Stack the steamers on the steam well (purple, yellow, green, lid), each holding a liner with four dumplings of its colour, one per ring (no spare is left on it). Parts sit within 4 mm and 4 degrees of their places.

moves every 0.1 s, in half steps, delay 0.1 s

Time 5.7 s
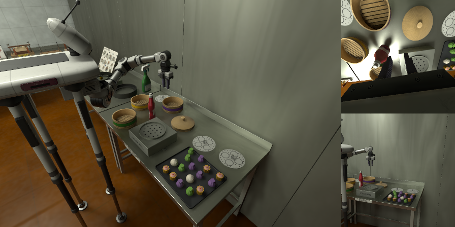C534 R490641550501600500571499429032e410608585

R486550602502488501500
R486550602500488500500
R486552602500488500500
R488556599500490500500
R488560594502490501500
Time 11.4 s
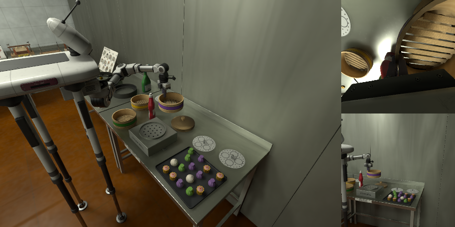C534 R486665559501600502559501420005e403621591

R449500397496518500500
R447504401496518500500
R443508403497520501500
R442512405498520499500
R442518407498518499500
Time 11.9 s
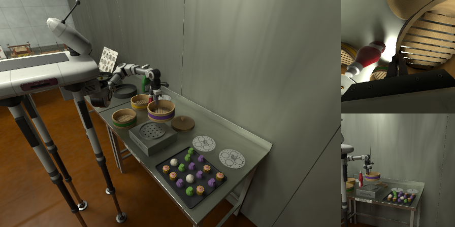C534 R472666532501600501544501410005e404620591

R448530420497516501500
R458540438497514501500
R476538464497512501500
R491530485
R499516494
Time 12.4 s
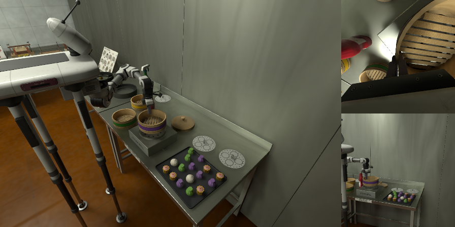C534 R460675514500600501530501405005e410622589

R501504498498502499500
R500498500
hold
hold
hold
R500506500496498500500
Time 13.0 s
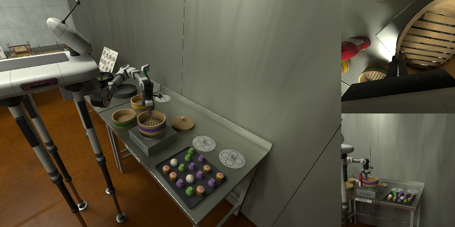C534 R460676513501600501529501404005e411623589

R500514500
R500518500
R501518498
R499518497
R498518499
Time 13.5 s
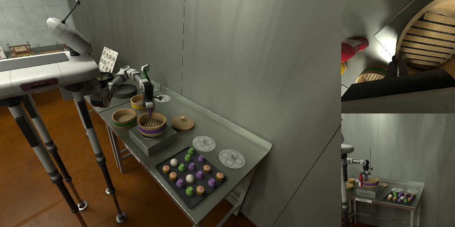C534 R460681513501600500530500405005e410625590

R500516500
R500512500
R500508500
R500506500
hold
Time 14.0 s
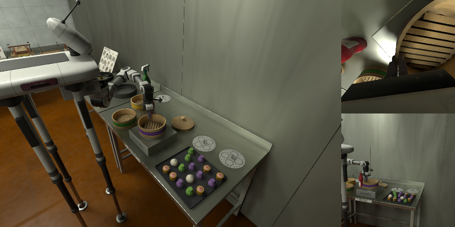C534 R460684513501600500530500405005e410627590

hold
R500502500500502500528
hold
hold
hold
hold
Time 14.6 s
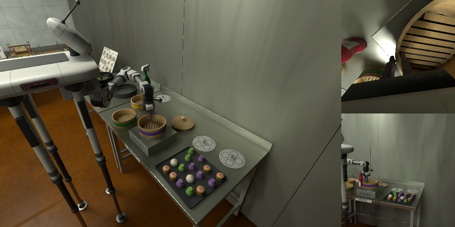C534 R460685513501600500529500404025e411627590

hold
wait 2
R500488500
R500470500500498500503
R502442504500494500500
R502420508500492500500
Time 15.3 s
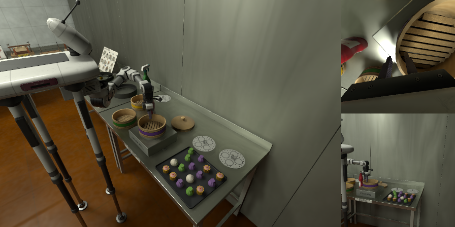C534 R460683513501600500529500404033e410626590

R503406525500488500500
R505402541500482500500
R508410562500480500500
R511424577500480500500
R513442593500480500500e438470501
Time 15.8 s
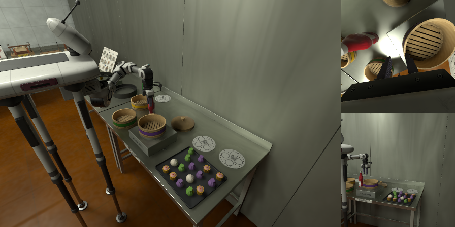C534 R461658522501600500542499409036e403616590

R515456601502480501500e430460499
R516470607502482501500e442476499
R515482608500482500500
R515494611500480500500
R515504611500480500500e472508504
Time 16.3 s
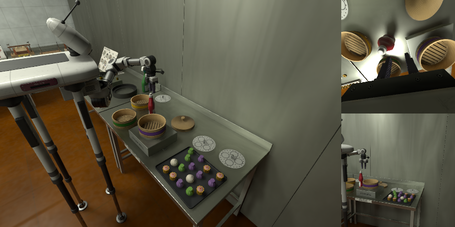C534 R465648545501600500555499417036e387611591

R516512609502480501500e472484496
R516518609502480501500e477484495
R518524608503482499500e490502501
R516530607501482498500
R517538605501480498500
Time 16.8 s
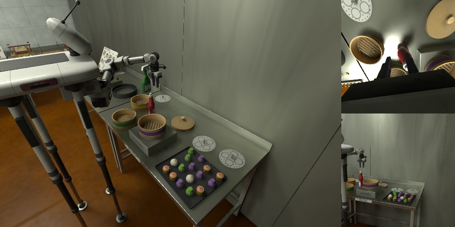C534 R469650575500600499570499428036e381611591

R515544604502480501500
R517546601502482501500
R517550598503482499500
R517554598501480498500
R515556597501480498500
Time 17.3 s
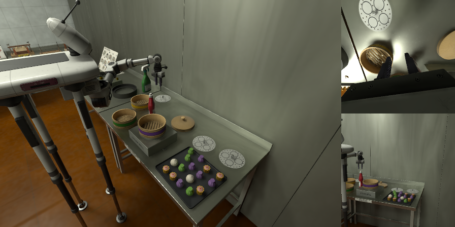C534 R473660603500600499581500442036e385618593

R517560593502482501500
R516562591502482501500
R517568586501480498500
R515574582501480498500
R514584572503480499500
